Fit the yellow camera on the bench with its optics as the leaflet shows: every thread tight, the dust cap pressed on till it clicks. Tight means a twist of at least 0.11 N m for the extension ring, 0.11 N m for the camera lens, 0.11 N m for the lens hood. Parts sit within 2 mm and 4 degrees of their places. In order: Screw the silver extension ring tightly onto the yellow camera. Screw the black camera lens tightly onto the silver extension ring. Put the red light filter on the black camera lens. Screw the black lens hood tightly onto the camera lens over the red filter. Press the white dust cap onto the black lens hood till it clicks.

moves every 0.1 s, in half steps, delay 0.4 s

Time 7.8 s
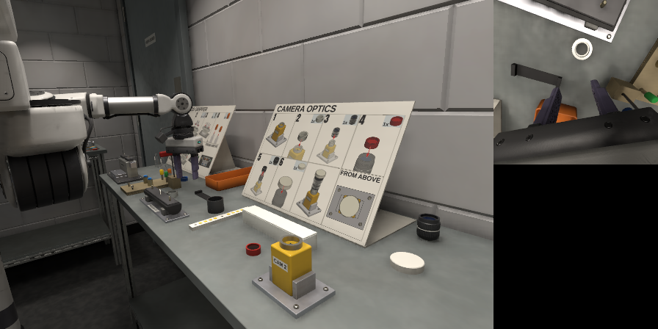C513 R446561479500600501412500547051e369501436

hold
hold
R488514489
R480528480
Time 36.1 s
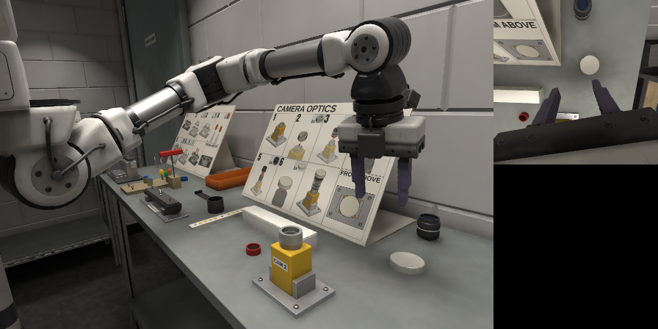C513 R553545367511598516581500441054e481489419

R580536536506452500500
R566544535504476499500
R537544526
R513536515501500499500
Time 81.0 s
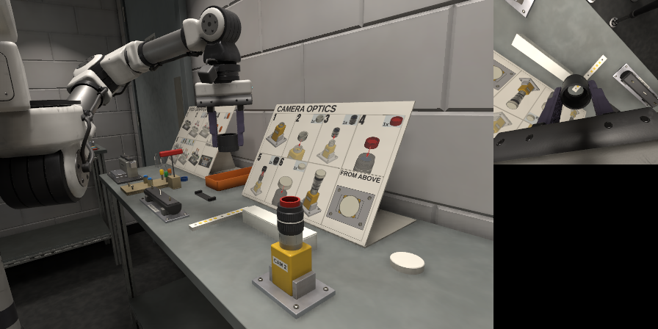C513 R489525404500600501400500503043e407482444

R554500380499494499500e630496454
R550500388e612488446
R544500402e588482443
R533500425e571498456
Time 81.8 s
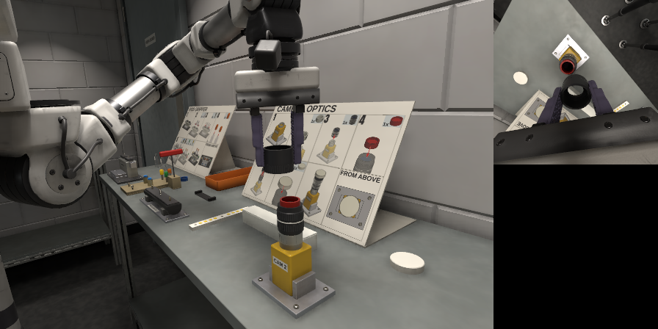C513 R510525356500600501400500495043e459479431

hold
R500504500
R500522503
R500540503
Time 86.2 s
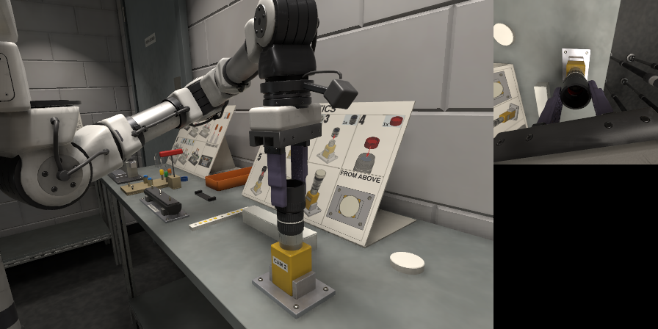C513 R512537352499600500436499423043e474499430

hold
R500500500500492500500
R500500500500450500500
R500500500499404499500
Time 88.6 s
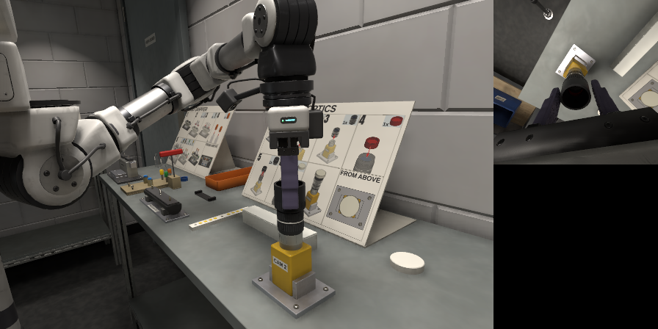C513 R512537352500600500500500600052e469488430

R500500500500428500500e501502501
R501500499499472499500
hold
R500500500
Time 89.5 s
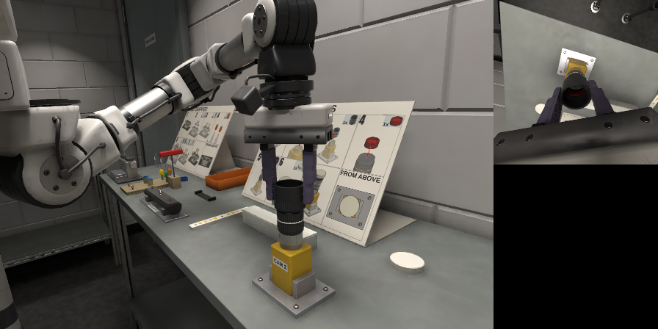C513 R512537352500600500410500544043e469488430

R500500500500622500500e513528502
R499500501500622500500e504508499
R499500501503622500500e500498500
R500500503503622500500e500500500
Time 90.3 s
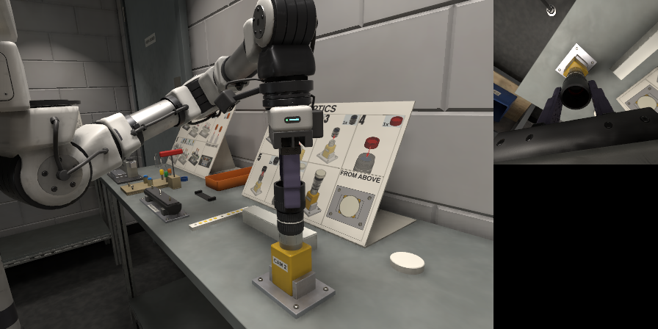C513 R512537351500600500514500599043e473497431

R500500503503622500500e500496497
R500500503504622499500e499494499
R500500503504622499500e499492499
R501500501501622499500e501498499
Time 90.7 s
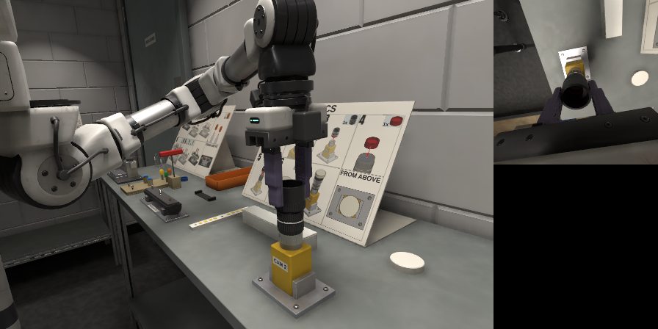C513 R512537351500600499586501551043e473498431

R501500501501622499500e497494500
R501500501501622499500e500500500
R501500501501622499500e497496500
R501500501501622499500e497494500
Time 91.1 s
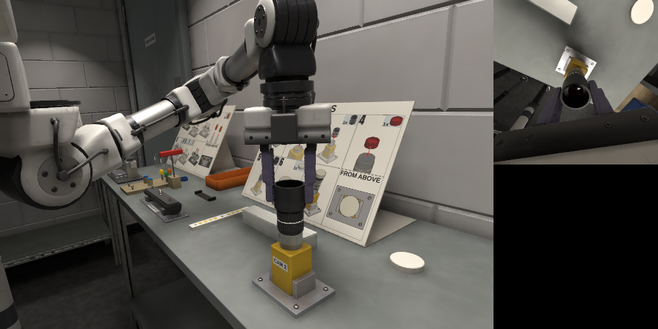C513 R512537351499600500589500455043e473498430

R501500501501622499500e500500500
R501498501501622499500e499498501
R501498501501614499515e500500500
R501498501501572499509
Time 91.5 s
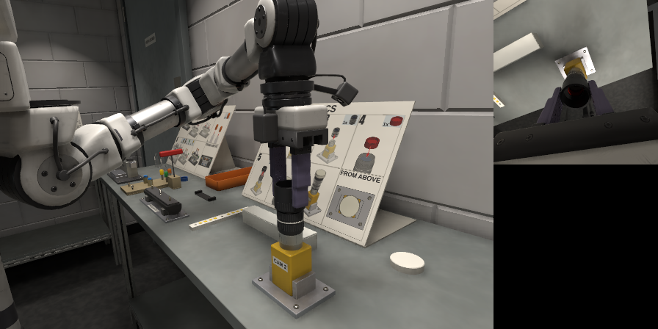C513 R512537351499600500520500402043e473497430

hold
R500500500500504500500
hold
hold
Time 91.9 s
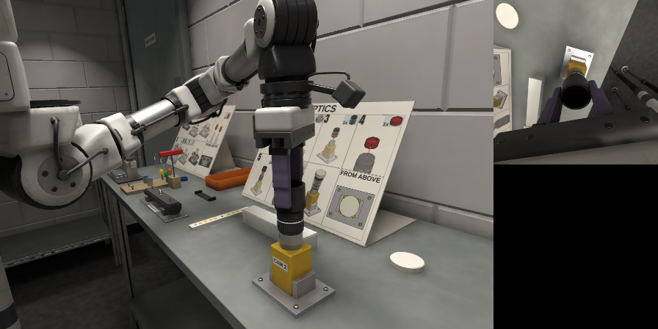C513 R512537352500600500441500419044e474498430

R500500500501492499500
R500500500500450500500
R500500500499406499500
R500500500499382499500
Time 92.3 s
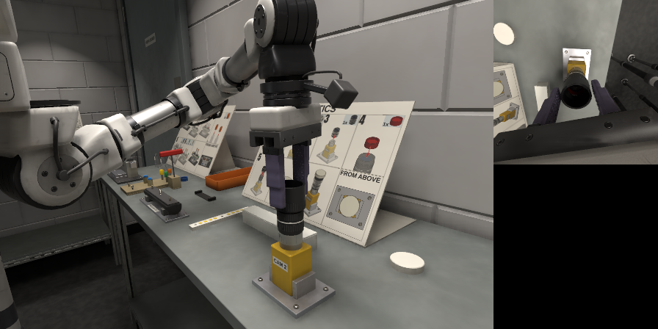C513 R512537352500600500437500422052e474498430

R500500500500378500500e480460496
R500500500500378500500e490478498
R500500500499378499500e499498501
R500500500499378499500e499500501
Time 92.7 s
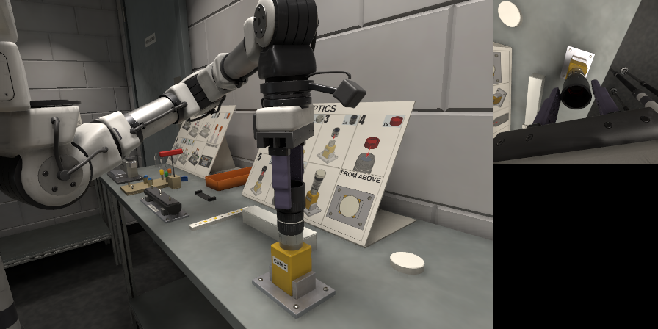C513 R512537352500600500478500402052e470491430

R500500500499378499500e497498500
R500500500499378499500e500500500
R500500500499378499500e500500500
R500500500499378499500e500502500
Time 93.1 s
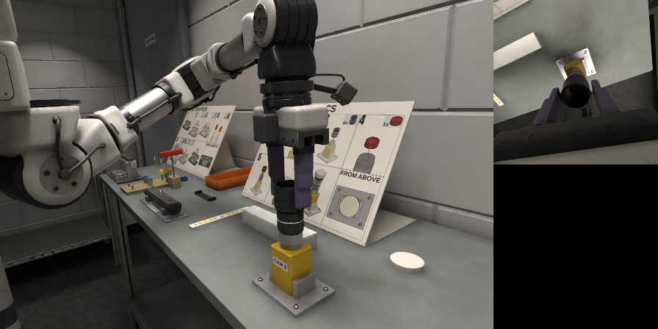C513 R512537352500600501554500416052e469489430

R500500500499378499500e500502500
R500500500497378500500e499500501
R500500500497378500500e501504501
R500500500500378500500e501500499
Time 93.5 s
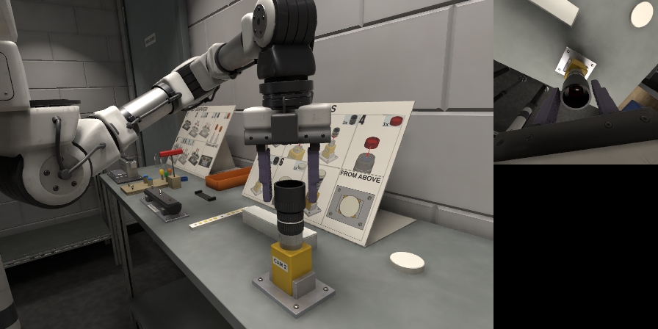C513 R512537352500600501599500489052e469488430

R500500500500378500500e500496497
R500500500499378499500e501502499
R500500500499378499500e499500501
R500500500500378500500e499496499
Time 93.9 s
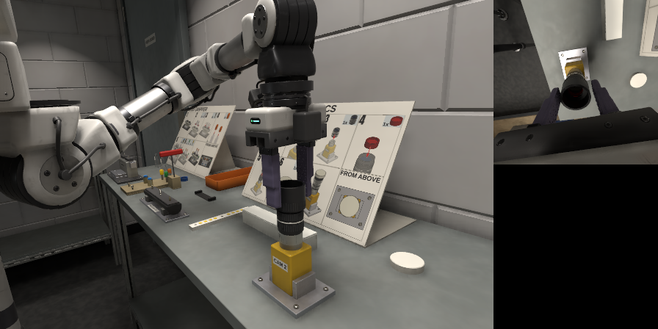C513 R512537352500600500570500571052e469489430

R500500500500386500500e506508500
R500500500500426500500e510516502
R500500500
hold
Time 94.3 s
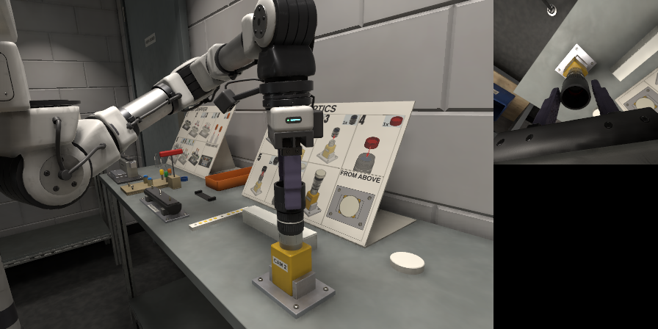C513 R512537352500600500489500599052e469488430

hold
R500500500500500500483
hold
hold
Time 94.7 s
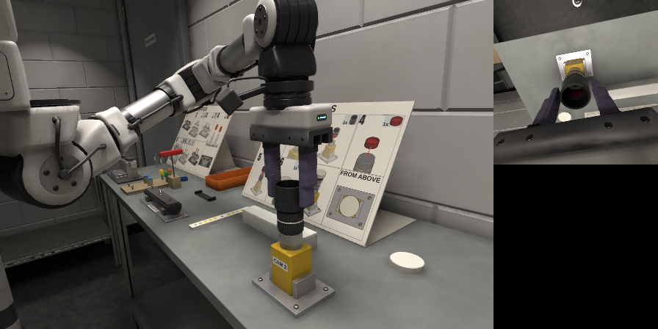C513 R512537352500600500438500579052e470490430

hold
hold
hold
R500500500500528500500
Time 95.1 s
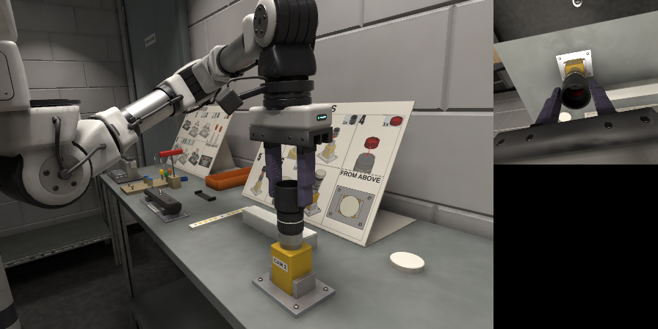C513 R512537352500600500438500579043e470490430

R500500500500574500490
R500500500500608500500
R500500500500620500500e513528502
R500500500501622501500e506512500
R499500501501622501500e500502500
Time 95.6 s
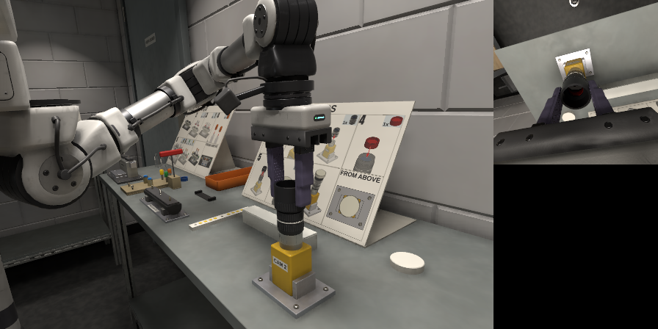C513 R512537352500600500451500587043e470491430

R500500503501622501500e499498501
R500500503501622501500e501500499
R500500503503622500500e499494499
R500500503503622500500e501502499
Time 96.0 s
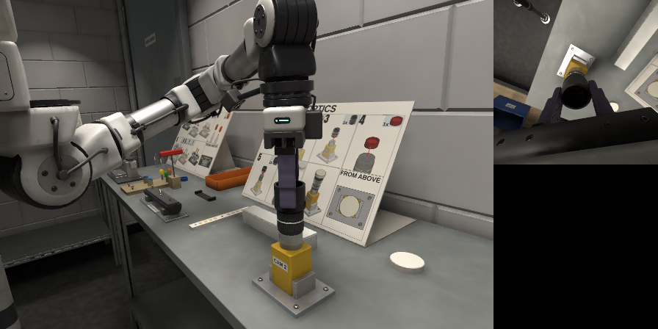C513 R512537351500600500535500594043e473497430

R500500503503622500500e499496499
R500500503503622500500e500496497
R500500503503622500500e500494497
R501500501503622500500e500496500
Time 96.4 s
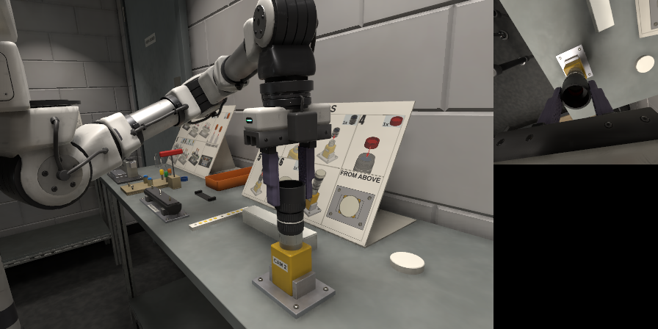C513 R512537351500600499595500531043e473497431

R501500501503622500500e501502501
R501500501503622500500e499494499
R501500501503622500500e500498500
R501500501503622500500e500496500
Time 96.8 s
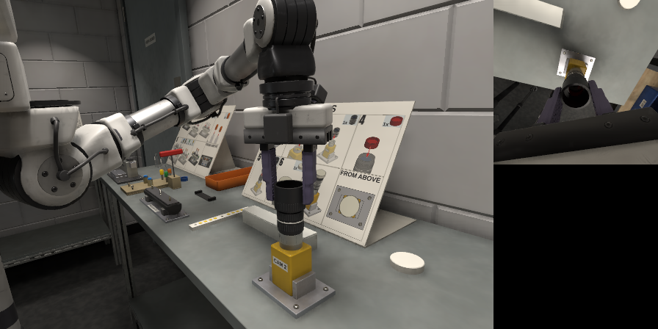C513 R512537351500600499584500445043e473497431

R501500501503622500500e500496500
R501498501501622499500e500500500
R501498501501596499514
R501498501501548499509
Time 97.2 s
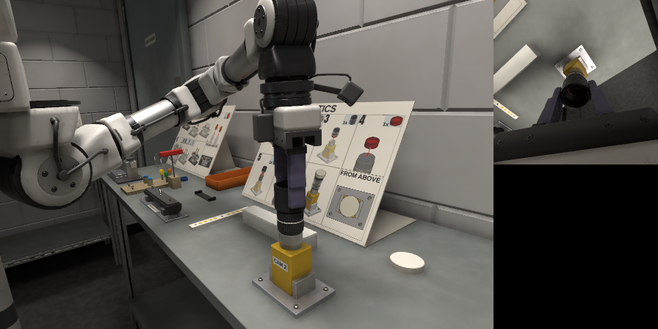C513 R512537351499600499498499400043e473497430

hold
hold
R500500500501500499500
hold
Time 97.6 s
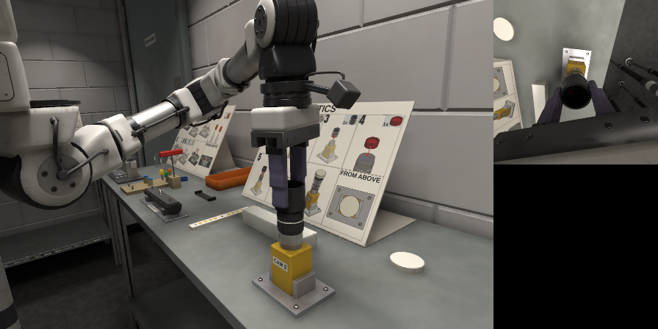C513 R512537351499600499437499422044e474499431

R500502500500474500500
R500500500500426500500
R500500500500390500500e475444496
R499500499499378499500
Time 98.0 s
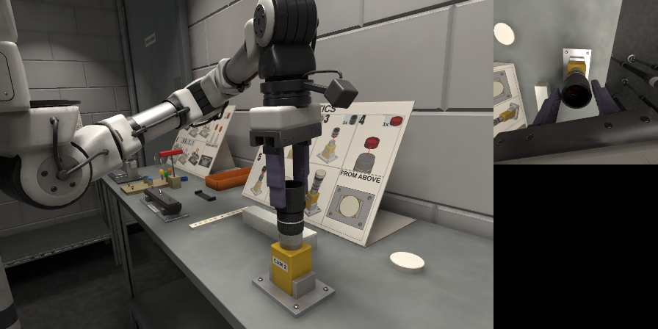C513 R512537352500600500437500422052e474499430

R500500500499378499500e482468498
R500500500499378499500e497496500
R500500500499378499500e500500500
R500500500499378499500e500500500
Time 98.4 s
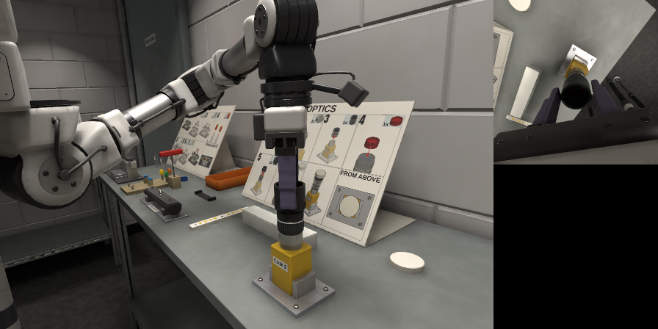C513 R512537352500600500501500400052e470489430

R500500500500378500500e500500500
R500500500497378500500e503506500
R500500500499378499500e501502501
R500500500499378499500e497496500
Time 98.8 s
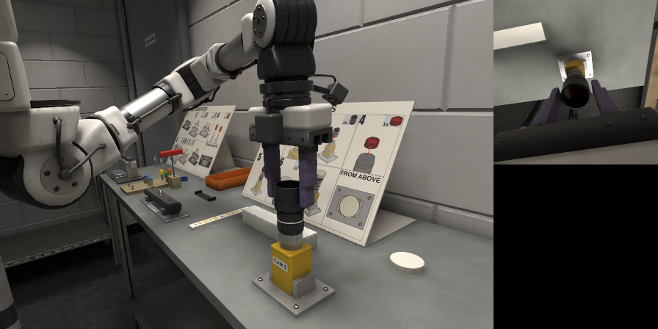C513 R512537352500600500579500438052e469488430

R500500500500378500500e500500500
R500500500499378499500e500500500
R500500500499378499500e499498501
R500500500499378499500e501506501
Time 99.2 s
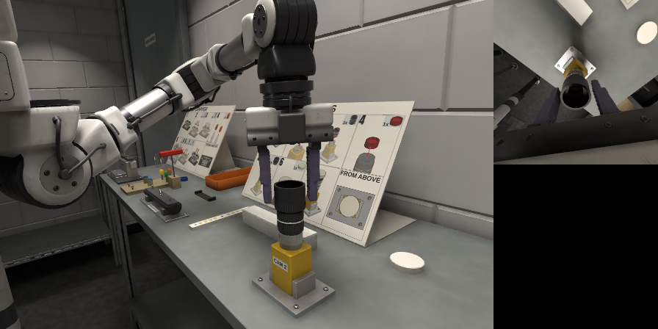C513 R512537352500600500599500512052e469489430

R500500500499378499500e500502500
R500500500500378500500e499498501
R500500500500378500500e503504500
R500500500499378499500e499498499
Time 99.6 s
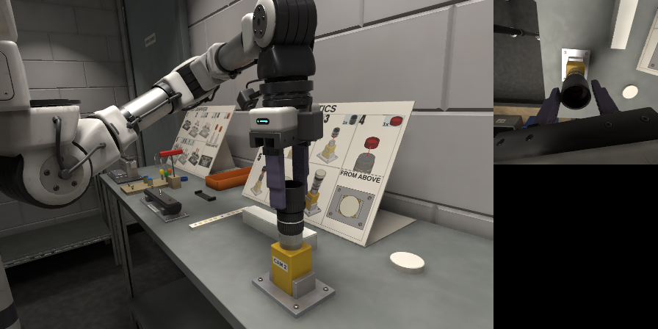C513 R512537352500600500553500585052e469488430

R500500500499378499500e499498501
R500498500500378500500e499494499
R500500500500404500483e506508500
R500500500500452500500
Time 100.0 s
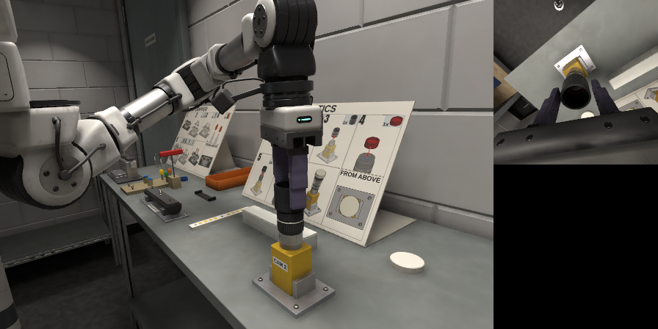C513 R512537352500600500467500594052e469489430

R500500500
hold
R500500500500500500500
hold
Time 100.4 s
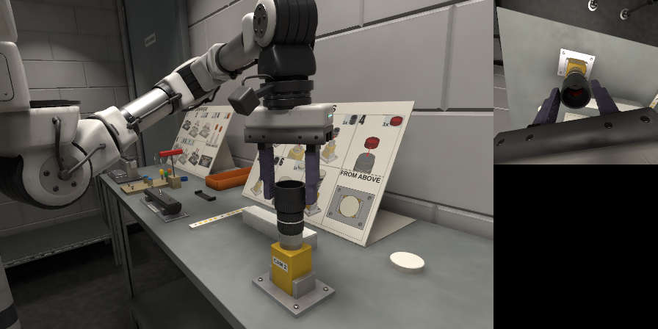C513 R512537352500600500411500545052e469489430

R500500500500526500500
R500500500500572500500
R500500500500604500490e525554504
R500500500500616500500e515534502
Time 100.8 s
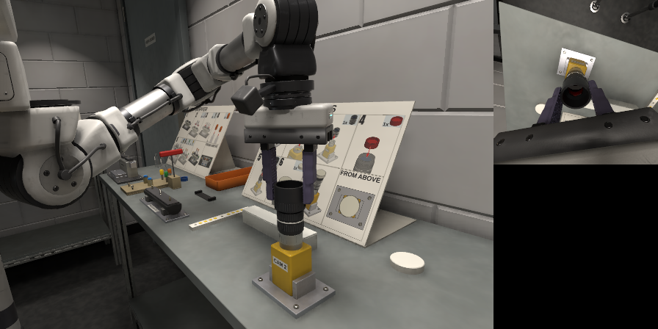C513 R512537352500600500410500544043e469489430

R500500500501618501500e507516502
R500500500501616501500e499494499
R499500501501616501500
R500500503501618501500e500500500
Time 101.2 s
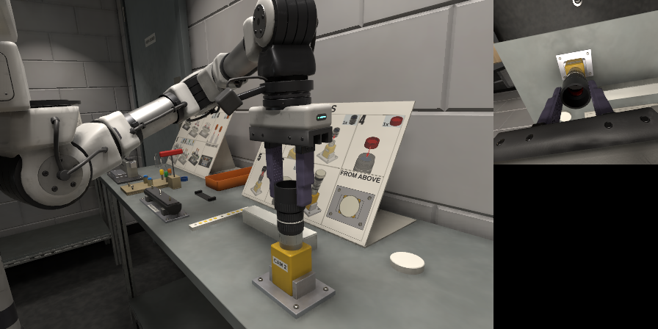C513 R512537352500600500447500585043e472495430

R500500503501618501500e500500500
R500500503503618500500e499494499
R500500503503618500500e499494499
R500500503503616500500e500496497
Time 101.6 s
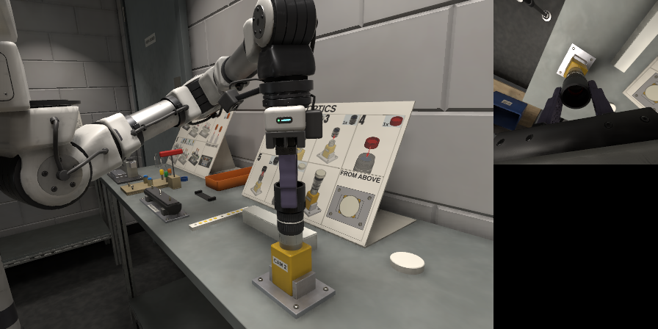C513 R512537351500600500540500592043e473498430

R500500503503616500500e497490497
R500500503503618500500e503500497
R500500503504618499500e501498499
R501500501503618500500e504500496
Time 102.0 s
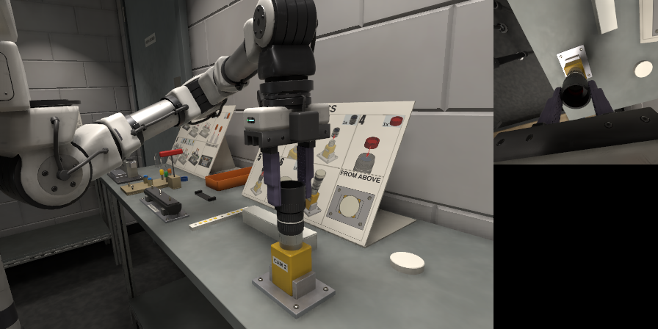C513 R512537351500600499592501539043e473497431

R501500501503618500500e499494499
R501500501501618499500e497494500
R501500501501616499500e499498501
R501500501503616500500e499496501
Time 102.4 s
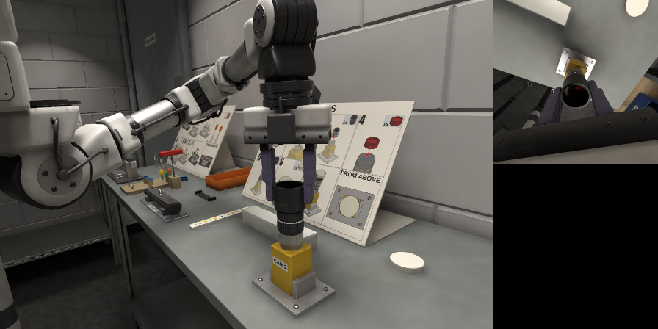C513 R512537351499600500584500446043e473498430

R501500501503602500500e497492500
R501500501501572499500
R501500501501542499500
hold
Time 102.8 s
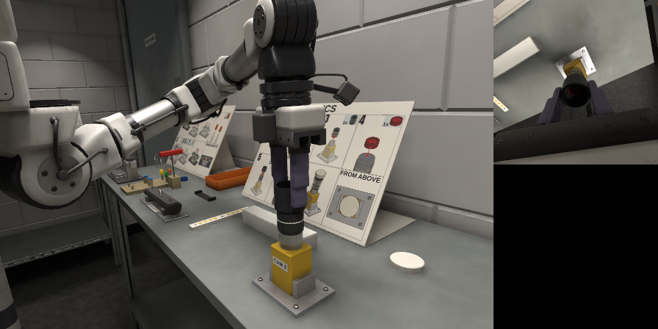C513 R512537351500600500514500401043e473497430

hold
hold
R500500503501502501515
hold
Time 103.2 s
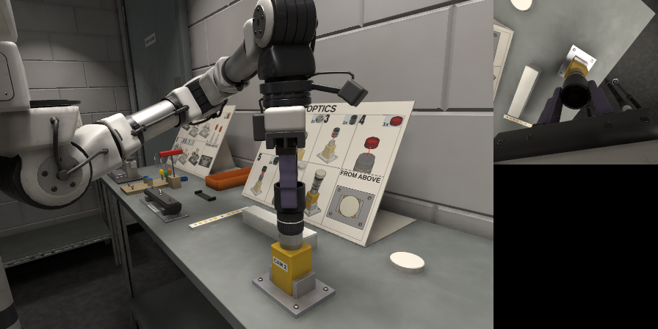C513 R512537351500600500479500402043e473498430

hold
hold
hold
hold
R499490499
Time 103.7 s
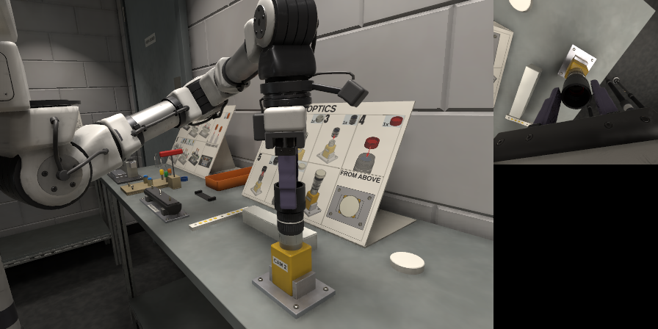C513 R512537352500600500479500402057e474498431

R500472497499496499500
R513456496499486499500
R531450496500472500500
R560470495500456500510
R588508491500440500500
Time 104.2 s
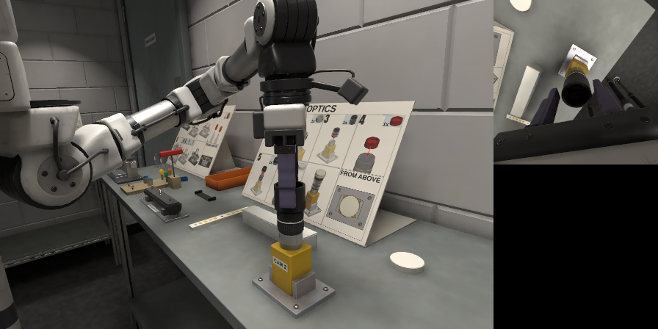C513 R512535352500600500479500402057e474497430

R607540491500432500500
R614554492500426500500
R612560502499424499500
R608562513499426499500
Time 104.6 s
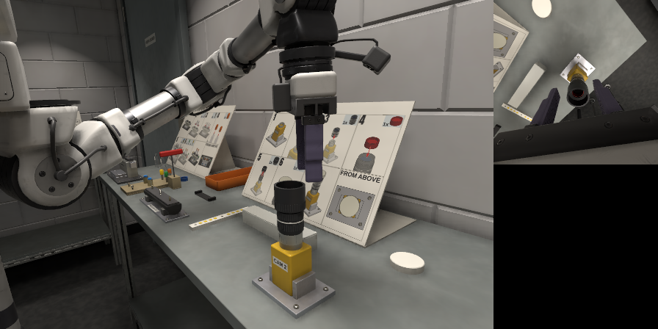C513 R521528351500600500504500400057e475492426

R597564534499430499500
R582564559500436497500
R557572564500452497500
R534582547500474497500
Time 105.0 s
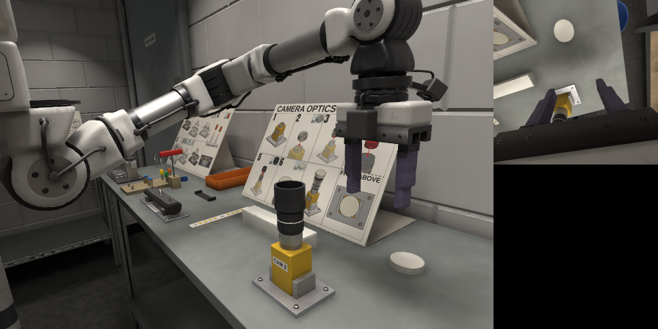C513 R547541351499600500560501420067e486493415

R517578525501490499500
R506560510500498500500
R501538501
hold
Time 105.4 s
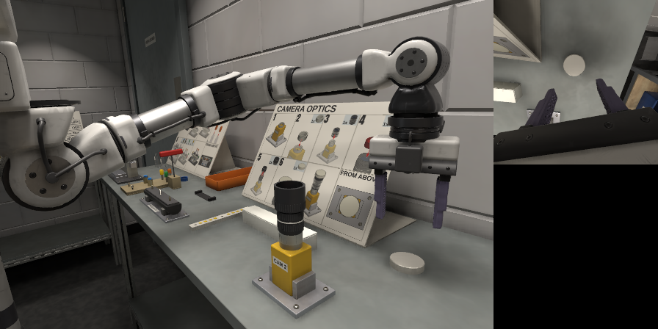C513 R559554361499600500583500444067e488498415

hold
hold
R503516503
R504530504
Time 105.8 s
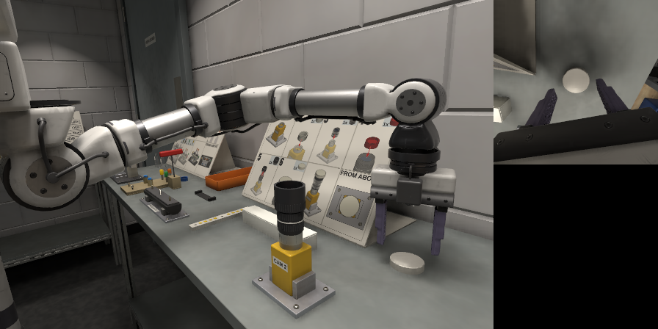C513 R561565363499600500584500446067e489505417

R503536503
R500530500
R500520500
hold
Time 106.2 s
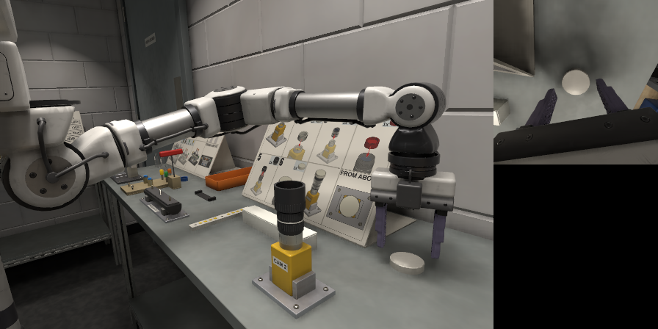C513 R561569363500600500584500446067e489506417

hold
hold
R500500500500500500460
R500500500500500500460
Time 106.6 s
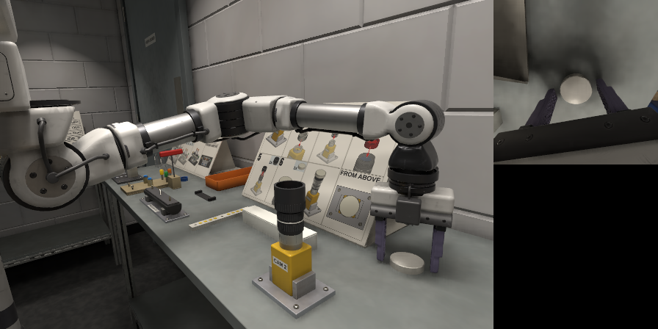C513 R561573364500600500584500446067e489508417

R500500500500500500460
hold
R500500500500500500460
R500500500500500500490
R500490500500500500490
R500472500500500500490
R500446500500502500500
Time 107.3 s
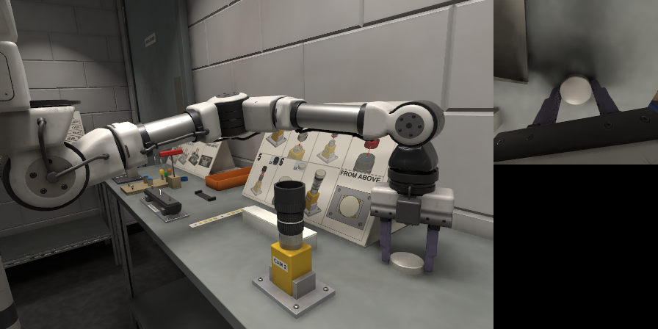C513 R561573364500600500584500446050e489508417

R499422499500508500500
R499400499500512500500
R499386499500516500500
R496378498500518500500
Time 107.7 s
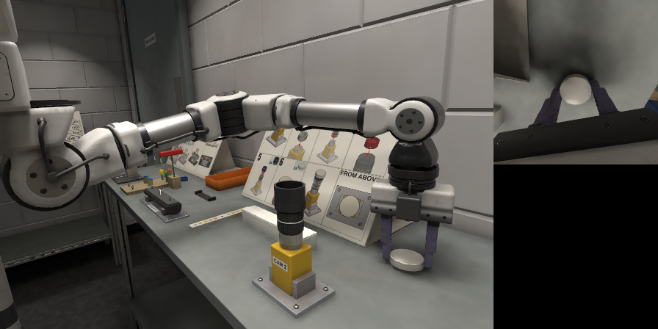C513 R561570364500600500584500446050e489507417

R489378497500520500500
R471386494500520500500
R446400487501520501500
R418424480501520501500
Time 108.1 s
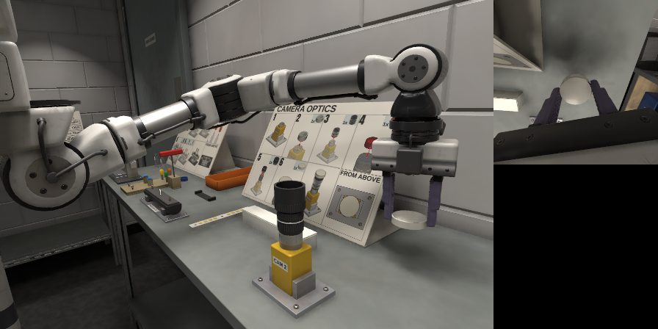C513 R561547363500600500578500438050e487495414

R397454474500518500500
R385480474500518500500e445474541
R378494472501516501500e448480538
R384500472500512503500e456488534
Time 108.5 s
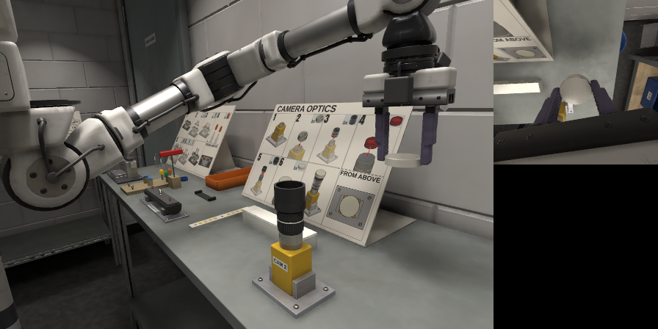C513 R555526362500600500570500428050e484487414

R397502474500506503500
R415504480e476502521
R439504485e496520517
R465504491e508526512
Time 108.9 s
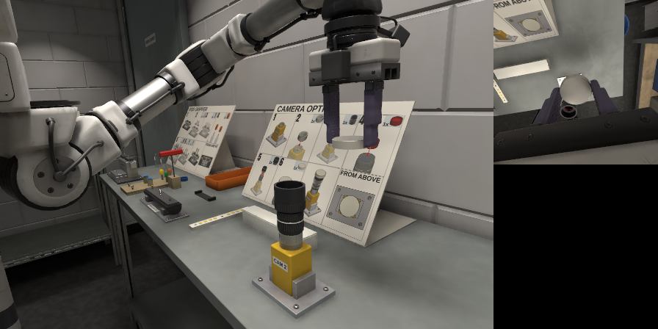C513 R532519356501600501560500420050e473481421

R486502496e507516505
hold
hold
hold
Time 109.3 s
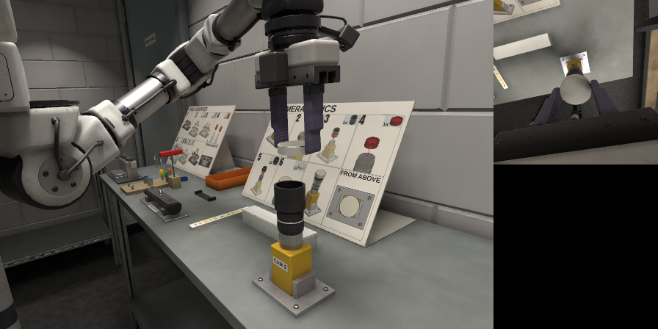C513 R513519352501600500557500418050e469483427

R503522500
R503544500
R501552501
R501544501
